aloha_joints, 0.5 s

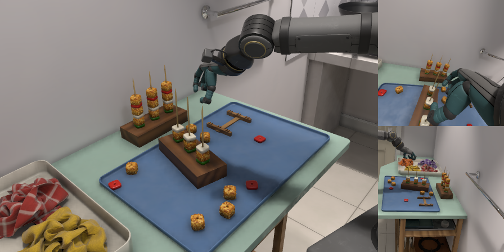R joints 17 1 55 95 -27 45 73, 472 263 228, 16 38 -91, 96 -28 5, 29, tips 13 11 92, 12 68 94, 5 37 62. Torso joints 383. Base. Camera -141 634 578, 75 -42 -51, -51 -86 -5
[0.302, 0.011, 0.953, 1.662, -0.471, 0.787, 1.277, 0.36, 0.013, 0.011, 0.092, 0.012, 0.068, 0.094, 0.005, 0.037, 0.062, 0.383, 0.000, 0.000, 0.000]

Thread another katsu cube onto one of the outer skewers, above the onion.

[0.302, 0.010, 0.952, 1.662, -0.469, 0.787, 1.277, 0.74, 0.013, -0.010, 0.103, 0.013, 0.089, 0.104, 0.005, 0.037, 0.062, 0.383, 0.000, 0.000, 0.000]
